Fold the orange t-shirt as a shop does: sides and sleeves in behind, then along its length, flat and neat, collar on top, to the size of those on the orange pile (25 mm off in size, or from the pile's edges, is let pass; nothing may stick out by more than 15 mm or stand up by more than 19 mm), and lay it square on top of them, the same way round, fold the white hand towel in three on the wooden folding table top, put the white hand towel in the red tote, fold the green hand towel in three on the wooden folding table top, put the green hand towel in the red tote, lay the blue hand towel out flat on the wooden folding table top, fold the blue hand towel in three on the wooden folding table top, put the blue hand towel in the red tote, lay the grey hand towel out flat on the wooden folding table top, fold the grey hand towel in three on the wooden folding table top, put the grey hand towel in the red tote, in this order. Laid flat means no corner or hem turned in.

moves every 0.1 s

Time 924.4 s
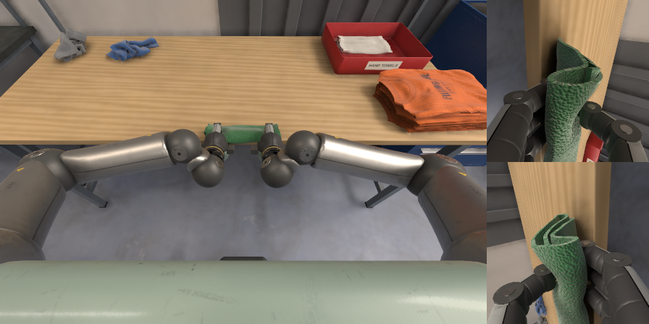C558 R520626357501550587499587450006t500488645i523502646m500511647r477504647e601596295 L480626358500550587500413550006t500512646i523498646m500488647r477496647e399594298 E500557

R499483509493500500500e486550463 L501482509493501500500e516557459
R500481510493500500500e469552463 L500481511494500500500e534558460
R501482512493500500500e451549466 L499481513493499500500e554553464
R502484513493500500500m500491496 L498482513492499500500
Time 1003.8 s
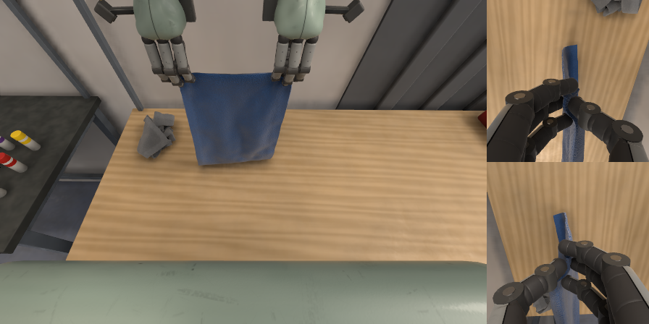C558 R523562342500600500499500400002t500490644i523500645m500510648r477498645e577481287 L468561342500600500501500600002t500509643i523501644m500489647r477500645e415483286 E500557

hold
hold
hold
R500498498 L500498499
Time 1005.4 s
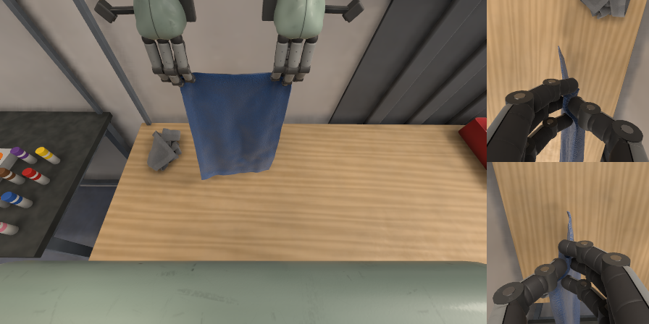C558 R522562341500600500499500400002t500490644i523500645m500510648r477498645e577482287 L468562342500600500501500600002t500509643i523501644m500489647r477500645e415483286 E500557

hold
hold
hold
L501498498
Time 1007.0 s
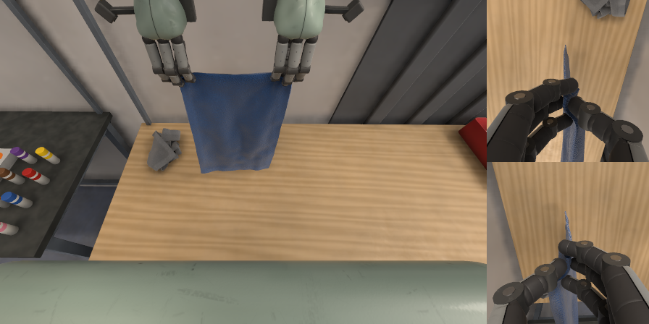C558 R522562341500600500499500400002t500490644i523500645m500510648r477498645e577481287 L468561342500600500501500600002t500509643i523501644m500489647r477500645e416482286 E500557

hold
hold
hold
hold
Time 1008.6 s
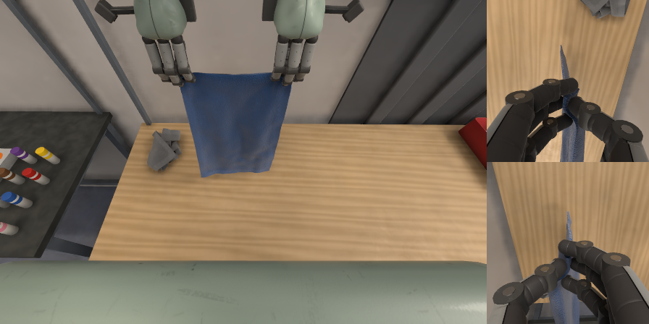C558 R522562341500600500499500400002t500490644i523500645m500510648r477498645e577481287 L468561342500600500501500600002t500509643i523501644m500489647r477500645e416482286 E500557

hold
hold
hold
hold
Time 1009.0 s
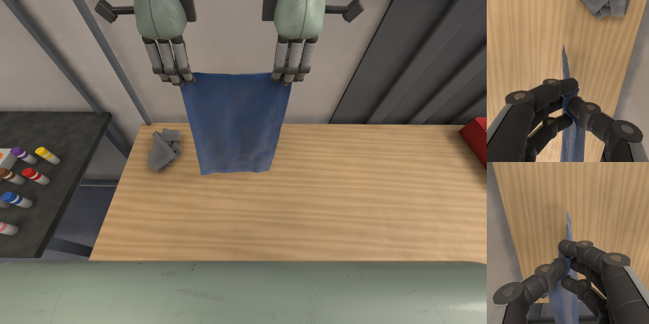C558 R522562341500600500499500400002t500490644i523500645m500510648r477498645e577481287 L468561342500600500501500600002t500509643i523501644m500489647r477500645e416482286 E500557

hold
hold
hold
hold
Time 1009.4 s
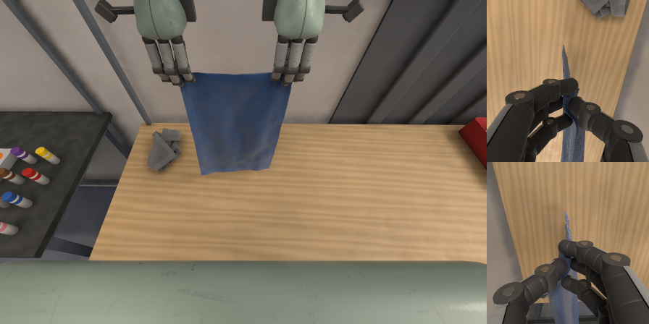C558 R522562341500600500499500400002t500490644i523500645m500510648r477498645e577481287 L468561342500600500501500600002t500509643i523501644m500489647r477500645e416482286 E500557

hold
hold
hold
hold
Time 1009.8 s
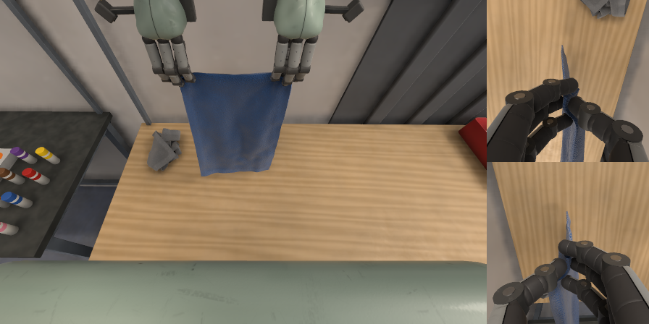C558 R522562341500600500499500400002t500490644i523500645m500510648r477498645e577481287 L468561342500600500501500600002t500509643i523501644m500489647r477500645e416482286 E500557

hold
hold
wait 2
B496496500
B488488500
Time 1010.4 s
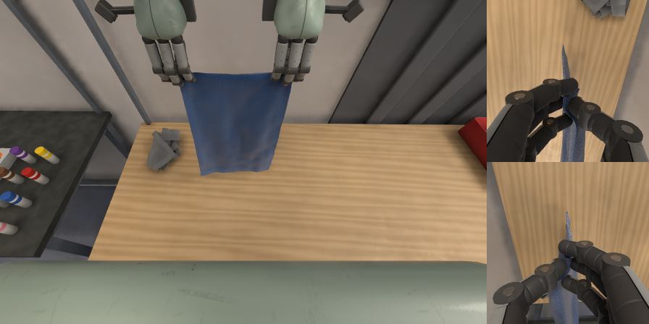C558 R523562341500600500499500400002t500490644i523500645m500510648r477498645e577481286 L468562342501600500501500600002t500509643i523501644m500489647r477500645e416482285 E500557

B479479500
B470471500
B462464499
B457459499
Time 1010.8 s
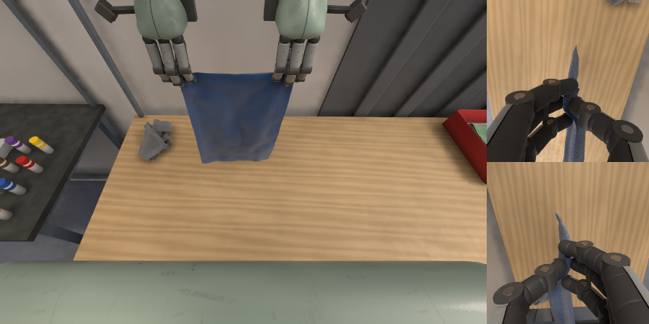C558 R523561341500600500499500400002t500490644i523500645m500510648r477498645e576481288 L468561341500600500501500600002t500509643i523501644m500489647r477500645e414482287 E500557

B455456500
B457457500
B459460500
B464465500
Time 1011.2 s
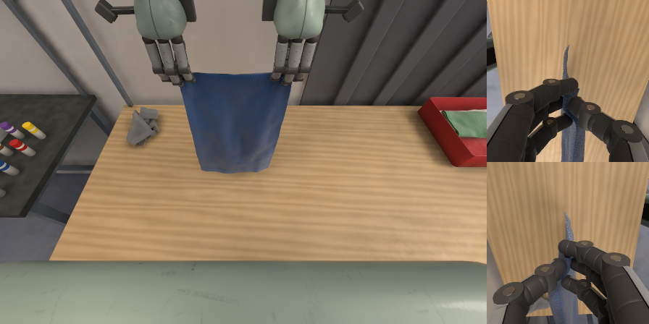C558 R522562342500600500499500400002t500490644i523500645m500510648r477498645e574481289 L468561342500600500501500600002t500509643i523501644m500489647r477500645e413482288 E500557

L498500500 B471472500
L497500500500500500500 B480480499
R497500501 B489490499
hold
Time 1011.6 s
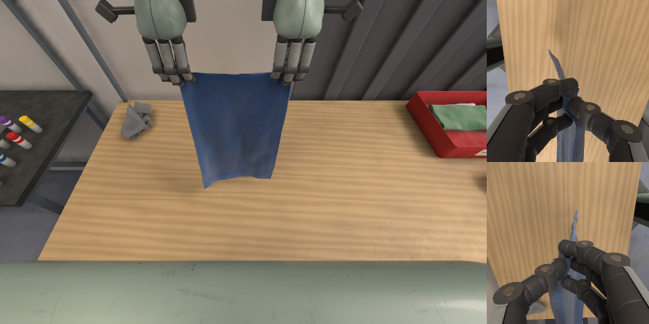C557 R522562342500600501499501400002t500490644i523500645m500510648r477498645e575481289 L467561343500600500501500600002t500509643i523501644m500489647r477500645e414483288 E500557

hold
hold
hold
hold
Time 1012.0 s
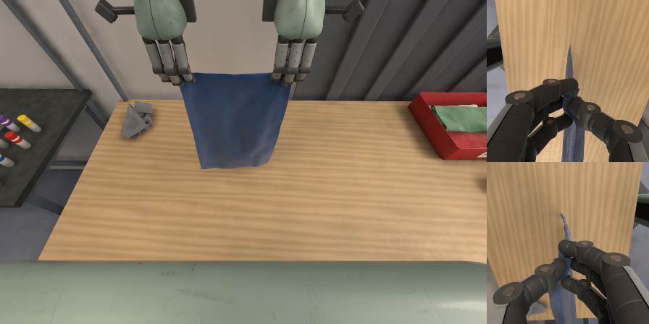C558 R523562341500600500499500400002t500490644i523500645m500510648r477498645e577481286 L468562342500600500500500600002t500509643i523501644m500489647r477500645e417482285 E500557

hold
hold
hold
hold
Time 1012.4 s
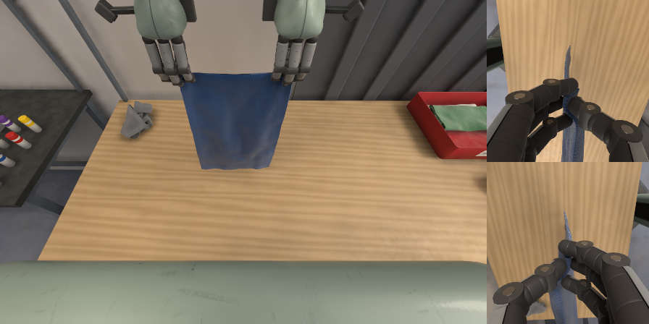C558 R523562342500600500499500400002t500490644i523500645m500510648r477498645e576481287 L468561342500600500501500600002t500509643i523501644m500489647r477500645e415482286 E500557

hold
hold
hold
hold
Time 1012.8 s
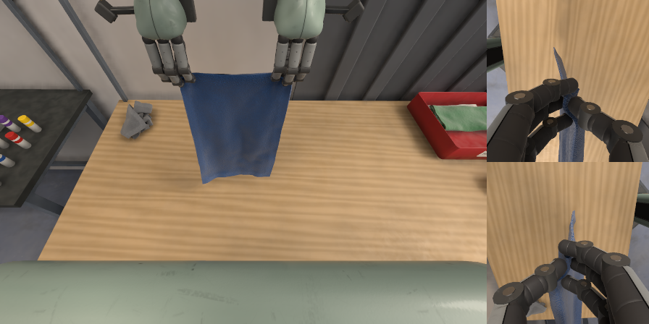C558 R523562341500600500499500400002t500490644i523500645m500510648r477498645e577481287 L468561342500600500501500600002t500509643i523501644m500489647r477500645e416482286 E500557

hold
hold
hold
hold
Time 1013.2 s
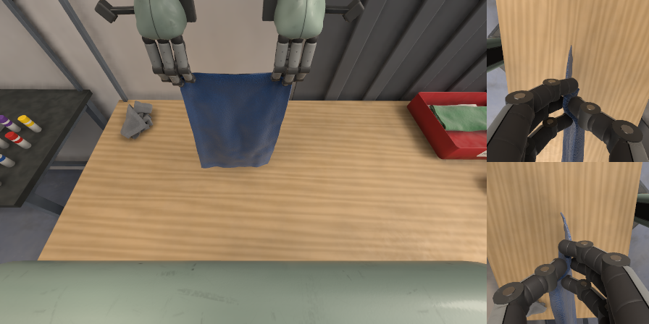C558 R523562342500600500499500400002t500490644i523500645m500510648r477498645e577481286 L468561342500600500501500600002t500509643i523501644m500489647r477500645e416482286 E500557

hold
hold
hold
hold
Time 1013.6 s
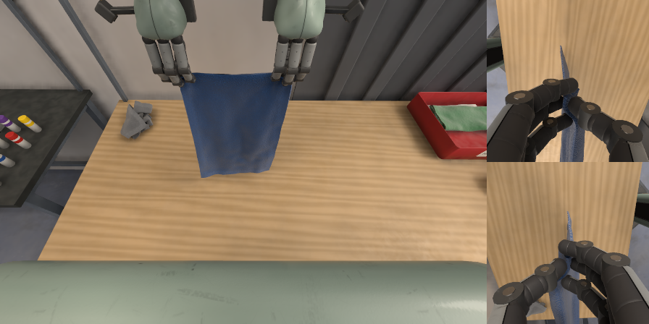C558 R523562342500600500499500400002t500490644i523500645m500510648r477498645e577481287 L468561342500600500501500600002t500509643i523501644m500489647r477500645e416482286 E500557

hold
hold
hold
hold
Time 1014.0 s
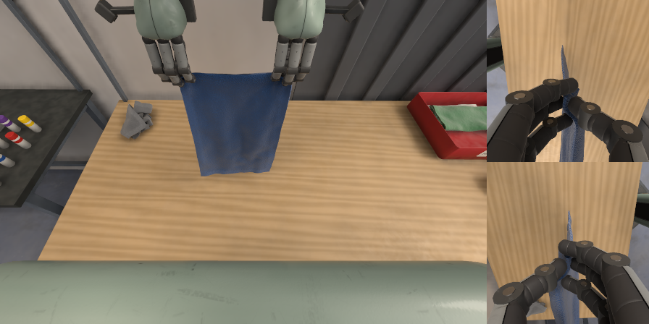C558 R523562342500600500499500400002t500490644i523500645m500510648r477498645e577481287 L468561342500600500501500600002t500509643i523501644m500489647r477500645e416482286 E500557

hold
hold
hold
hold
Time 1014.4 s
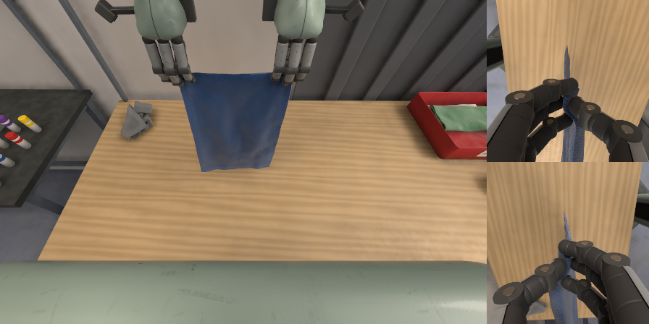C558 R523562342500600500499500400002t500490644i523500645m500510648r477498645e577481287 L468561342500600500501500600002t500509643i523501644m500489647r477500645e416482286 E500557

hold
hold
hold
hold
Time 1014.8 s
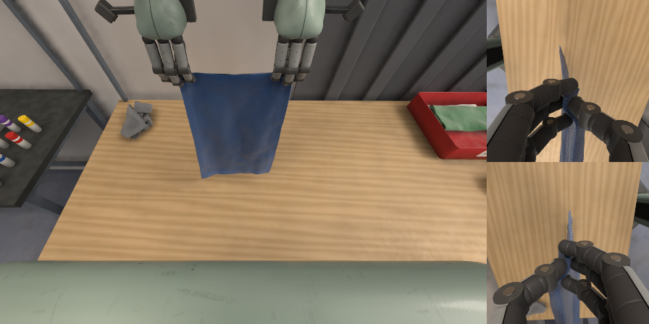C558 R523562342500600500499500400002t500490644i523500645m500510648r477498645e577481287 L468561342500600500501500600002t500509643i523501644m500489647r477500645e416482286 E500557

hold
hold
hold
hold
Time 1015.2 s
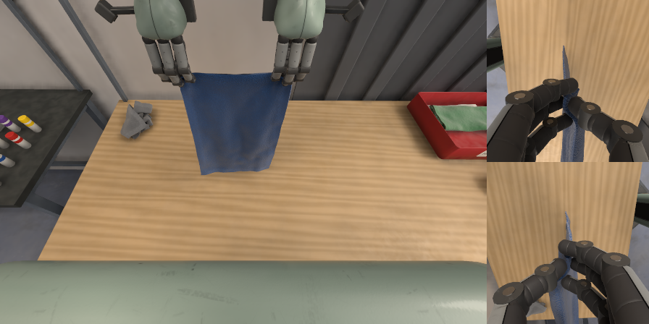C558 R523562342500600500499500400002t500490644i523500645m500510648r477498645e577481287 L468561342500600500501500600002t500509643i523501644m500489647r477500645e416482286 E500557

hold
hold
hold
hold
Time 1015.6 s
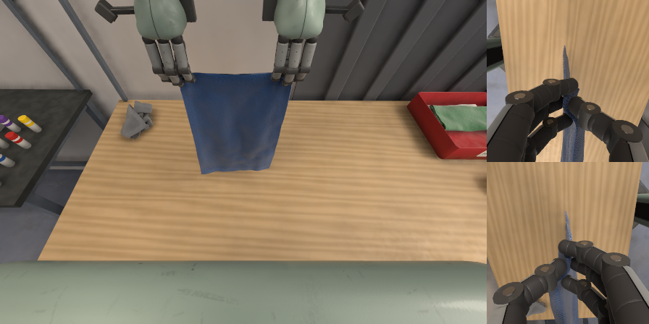C558 R523562342500600500499500400002t500490644i523500645m500510648r477498645e577481287 L468561342500600500501500600002t500509643i523501644m500489647r477500645e416482286 E500557

hold
hold
hold
hold
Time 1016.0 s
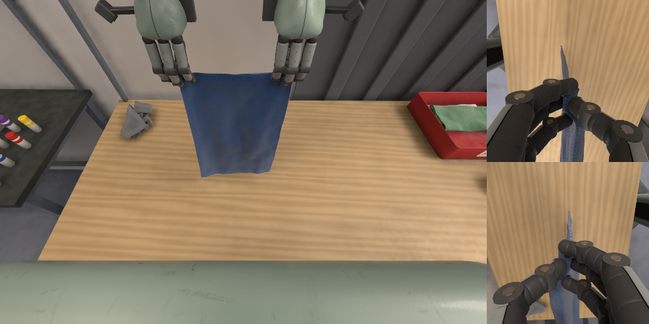C558 R523562342500600500499500400002t500490644i523500645m500510648r477498645e577481287 L468561342500600500501500600002t500509643i523501644m500489647r477500645e416482286 E500557

hold
hold
hold
hold
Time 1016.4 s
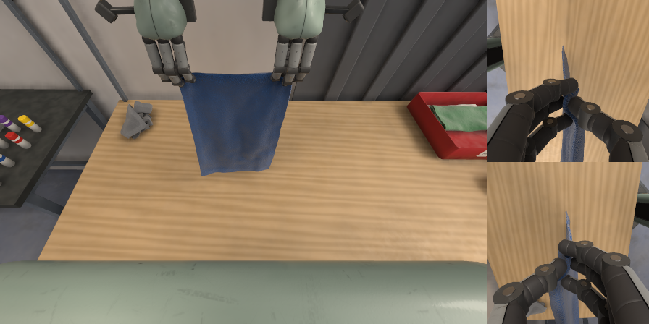C558 R523562342500600500499500400002t500490644i523500645m500510648r477498645e577481287 L468561342500600500501500600002t500509643i523501644m500489647r477500645e416482286 E500557

hold
hold
hold
hold
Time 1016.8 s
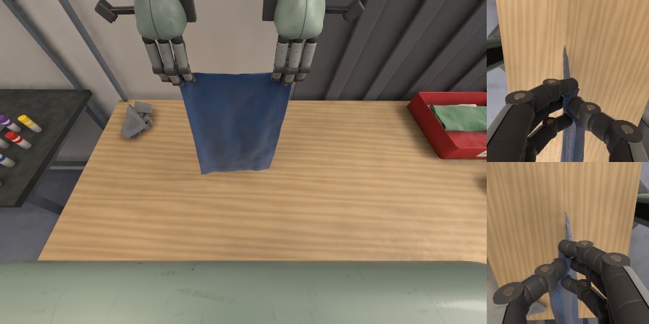C558 R523562342500600500499500400002t500490644i523500645m500510648r477498645e577481287 L468561342500600500501500600002t500509643i523501644m500489647r477500645e416482286 E500557

hold
hold
hold
hold
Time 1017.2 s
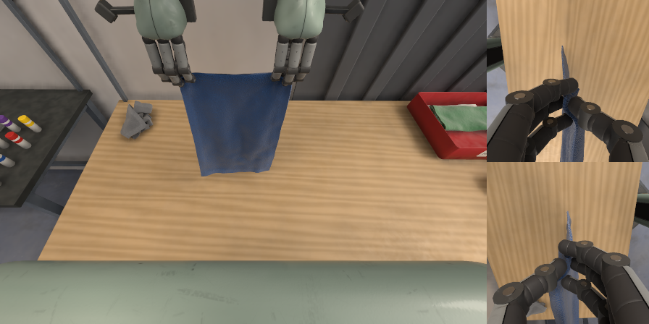C558 R523562342500600500499500400002t500490644i523500645m500510648r477498645e577481287 L468561342500600500501500600002t500509643i523501644m500489647r477500645e416482286 E500557

hold
hold
R502499492 L502499493
R503499486 L503499486
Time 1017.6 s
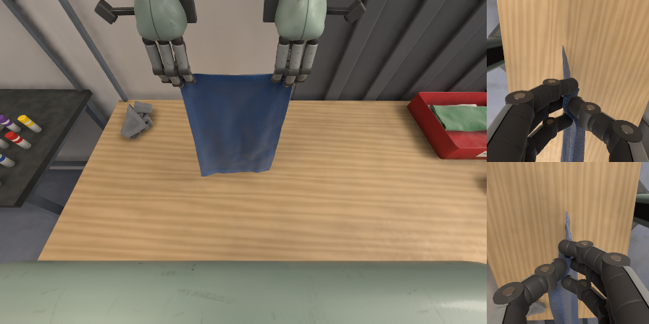C558 R523562340500600500499500400002t500490644i523500645m500510648r477498645e578481286 L468561341500600500501500600002t500509643i523501644m500489647r477500645e415482285 E500557

R505499482499500500500 L504499481499500500500
R506500479498500500500 L505500479498500500500
R505500478498500500500 L505500479498500500500
R505500478498501500500 L505500478
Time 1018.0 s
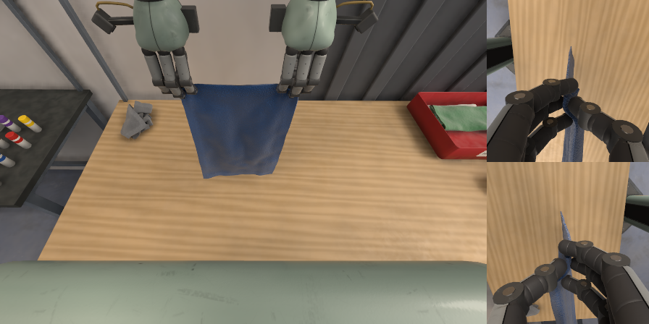C558 R525562331500600498499498400002t500490644i523500645m500510648r477498645e583481284 L470562332500600498501502600002t500509643i523501644m500489647r477500645e412482284 E500557

R506499477 L506500477499501500500
R506499476498500500500 L505500476498501500500
R505500475498500500500 L504500476498500500500
R504500476498500500500 L504500477498500500500
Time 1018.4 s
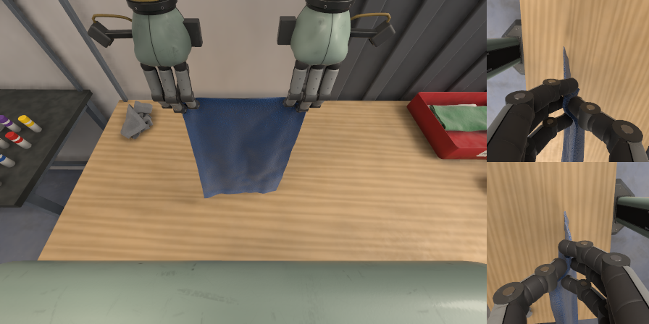C558 R527562323500600496499496400002t500490644i523500645m500510648r477498645e589481281 L472562323500600496501504600002t500509643i523501644m500489647r477500645e409482282 E500557

R503500477497500500500e507499494 L503500477497500500500e496499496
R501500477496500500500 L501500477496500500500
R500501476495500500500 L500501476495500500500
R500501475495500500500 L500501476495500500500
